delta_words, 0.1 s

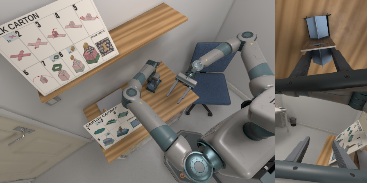R 142 791 361, -63 27 -73, -76 0 65, 70. L 14 1013 613, 0 100 1, 85 1 -52, 56. Base. Camera 1100, -10 88 47, 99 11 0

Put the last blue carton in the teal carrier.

R right 0 tipaway 0 L down 23 tipaway 0 close 2 B500500500
